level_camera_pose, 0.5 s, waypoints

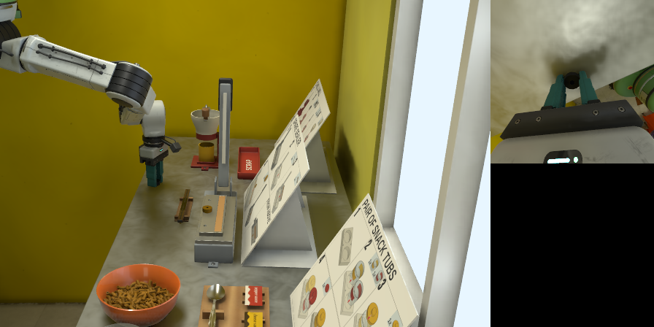R -267 773 1749, 0 100 0, -38 0 -93, 29. Base. Camera 790, 1 38 93, 100 -2 0
R433693687500600500462500407029 B500500500

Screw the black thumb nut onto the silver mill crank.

R434665702500600500489500401016
